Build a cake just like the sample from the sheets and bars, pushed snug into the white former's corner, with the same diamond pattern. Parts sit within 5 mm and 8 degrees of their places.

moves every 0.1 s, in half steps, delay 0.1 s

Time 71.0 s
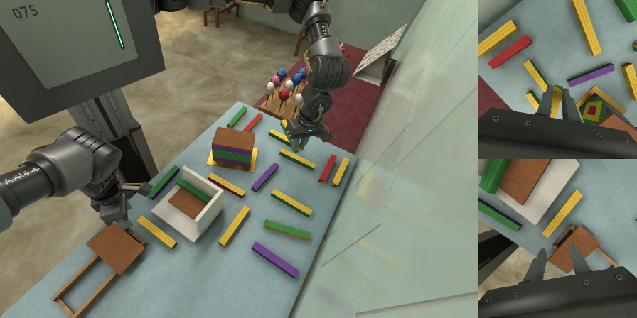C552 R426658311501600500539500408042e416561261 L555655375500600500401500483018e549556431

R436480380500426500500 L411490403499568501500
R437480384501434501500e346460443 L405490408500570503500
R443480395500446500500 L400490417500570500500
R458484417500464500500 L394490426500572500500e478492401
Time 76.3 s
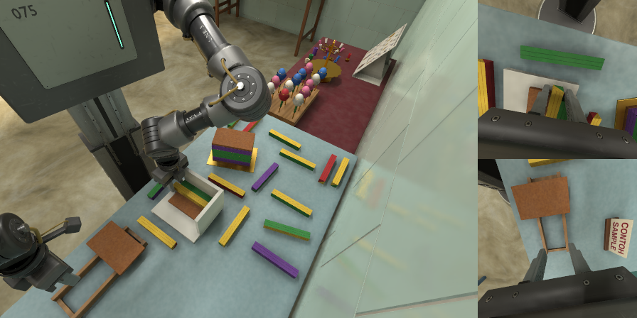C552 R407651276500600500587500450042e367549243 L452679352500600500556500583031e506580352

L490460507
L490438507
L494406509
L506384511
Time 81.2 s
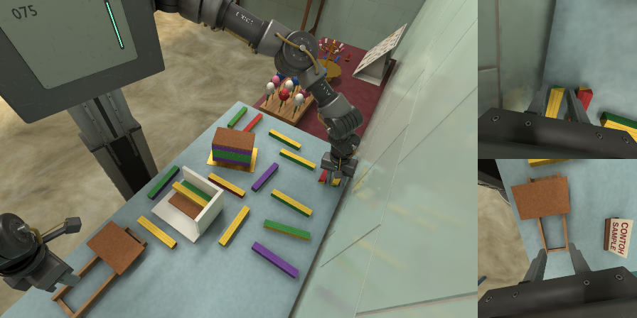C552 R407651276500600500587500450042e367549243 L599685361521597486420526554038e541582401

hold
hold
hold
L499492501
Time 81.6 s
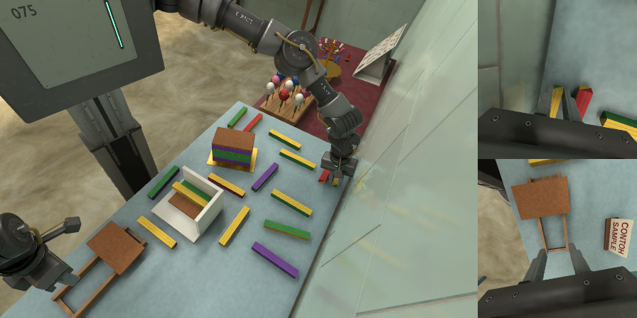C552 R407651276500600500587500450042e367549243 L599684362522597486420526554018e541582401

L493472504
L476448505
L448426505
L421420501500506500500
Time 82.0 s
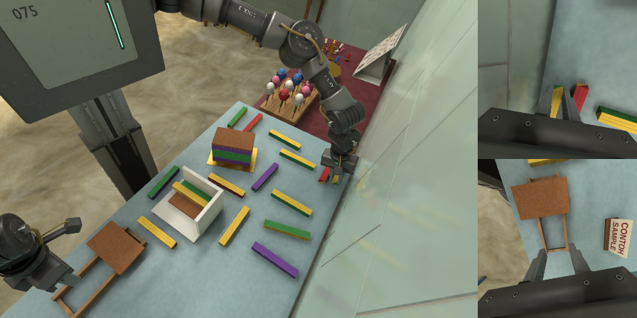C552 R408651276500600500587500450042e367549243 L597679362522597486420526554018e545575407

L397432498504514501500
L381452491507524501500
L374468484510530501500
L371478481513534501500
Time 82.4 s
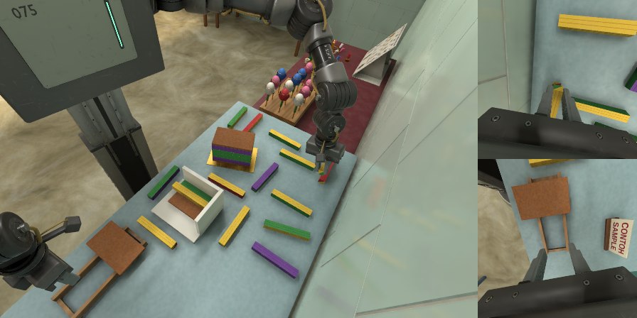C552 R407651276500600500587500450042e367549243 L577665362521597486426525562018e549562420

L368482481513538501500e499480469
L367482483511542503500e498478459
L368484484513544504500
L367484483513548504500
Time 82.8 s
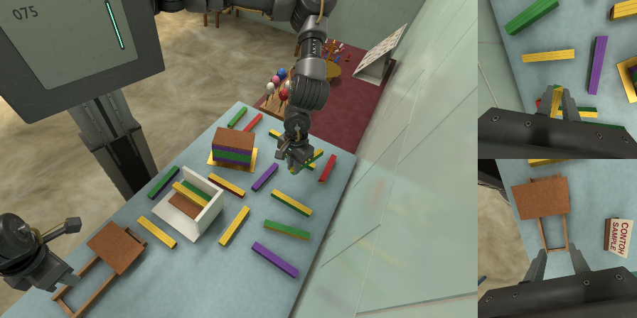C552 R407651276500600500587500450042e367549243 L549660359517598488446519582018e549557416

L368484481513548504500
L368484481513550504500
L368484484511550503500
L368484484510550504500
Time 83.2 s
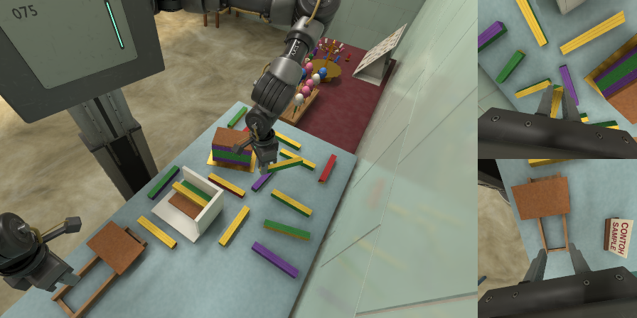C552 R407651276500600500587500450042e368549243 L522657355512599492477511597018e546555401

L367484483510550504500e456492388
L367484483510548504500e446492381
L370482483509544506500e431494387
L370482483509544506500
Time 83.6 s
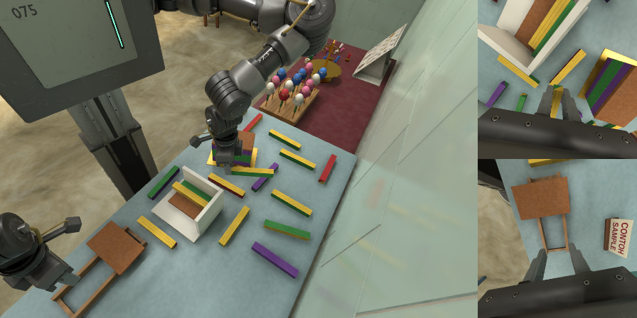C552 R407651276500600500587500450042e368549243 L494653352507600495513504599018e536554378

L371482484506542506500
L370484485504538504500
L371486484504534504500
L372502485504528504500
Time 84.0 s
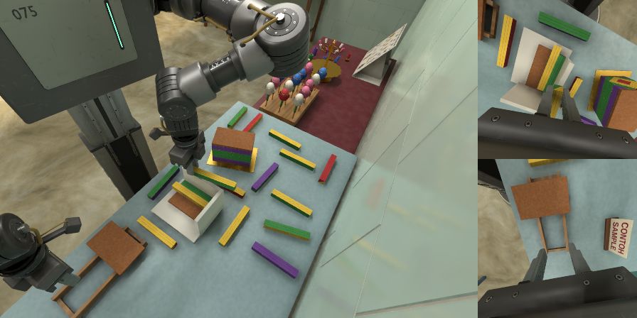C552 R407651276500600500587500450042e367549243 L466650349503600498542501591018e518554356

L381530491503520503500
L409560499500512503500
L455588506e454580487
L496592513
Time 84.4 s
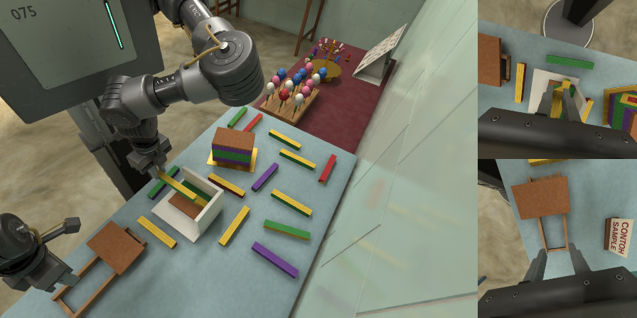C552 R407651276500600500587500450042e367549243 L442655347501600500556499583018e497562342

L514574514
L516544510
L507520504500500500500
hold
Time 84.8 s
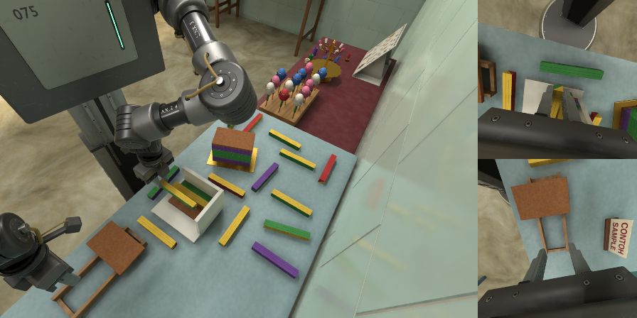C552 R407651276500600500587500450042e367549243 L442671349500600500556500583018e497575344

hold
hold
hold
hold
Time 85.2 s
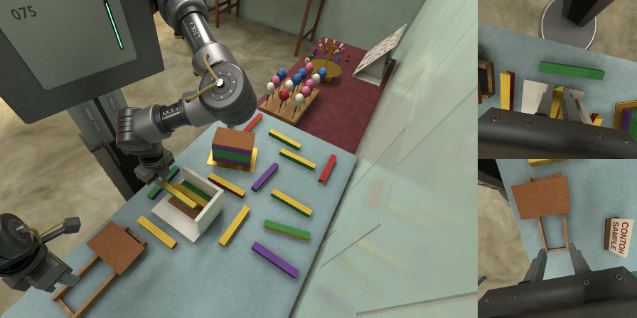C552 R407651276500600500587500450042e367550243 L442672349500600500557500583018e497576345

L501498501
L501498501
hold
hold
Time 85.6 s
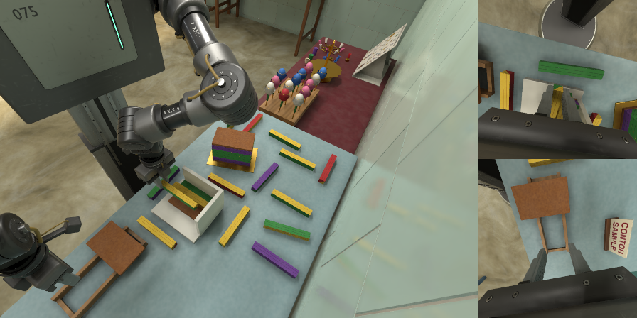C552 R407651276500600500587500450042e367550243 L443671350500600500556500583018e497576345

hold
L503514503
L506526503
L507530504
